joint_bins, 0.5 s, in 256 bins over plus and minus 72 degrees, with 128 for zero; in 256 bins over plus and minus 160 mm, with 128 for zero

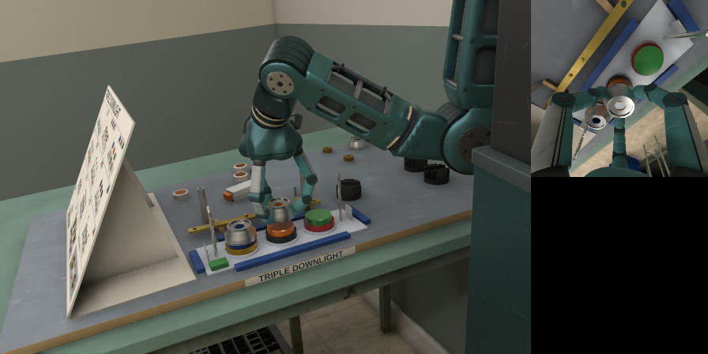R joints -75 -2 126 -32 -97 -137, 214 274 898, 0 0 -100, -94 -34 0, 45, tips 0 -29 152, 27 16 152, -28 16 152. Torso joints 719. Base. Camera -470 389 1219, 92 -13 -36, -19 -98 -11

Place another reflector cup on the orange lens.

129 127 126 128 131 130 53 128 128 128 128 128 128 128 128 128 128 128 128 128
